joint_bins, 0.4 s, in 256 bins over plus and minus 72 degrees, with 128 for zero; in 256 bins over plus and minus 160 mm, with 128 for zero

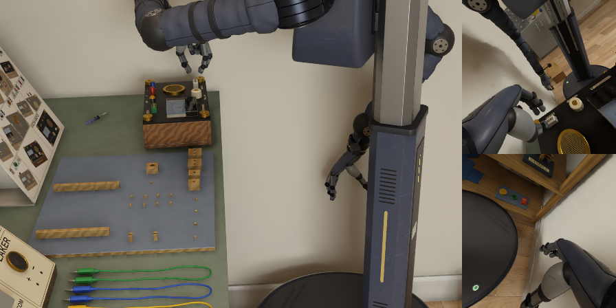R joints -44 21 -14 86 -5 -22 25, 70 -264 533, -33 -3 -94, 94 7 -33, 96, tips 15 -12 123, 21 106 124, 4 106 125, -13 107 122, -28 104 102. L joints 74 6 -81 65 111 -92 -94, 462 -57 953, -3 -3 -100, 89 46 -4, 17, tips 15 -31 124, 24 -63 125, 7 -64 126, -10 -40 65, -22 -39 59. Torso joints 741. Base. Camera -473 1709 1658, 38 -81 -44, -91 -41 -4

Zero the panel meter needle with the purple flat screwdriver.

128 128 128 128 128 128 128 255 128 128 128 128 128 128 128 128 128 128 128 128 128 128 128 128 128 128 128 128 128 128 48 128 129 128 128 127 128 128 128 128 128 128 128 128 128 128 128 128 128 128
